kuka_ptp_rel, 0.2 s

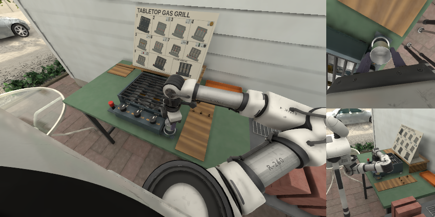R joints 50 102 -80 140 -75 87 142, 523 116 967, 0 0 -100, -78 -63 0, 53. Torso joints 638. Base. Head 24 50. Camera 241 31 1425, 59 26 -77, 41 -91 0

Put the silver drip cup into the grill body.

PTP_REL {A1 -0.34, A2 -0.42, A3 -1.83, A4 0.44, A5 -1.68, A6 -0.91, A7 0.50}
GRIP(51.5)
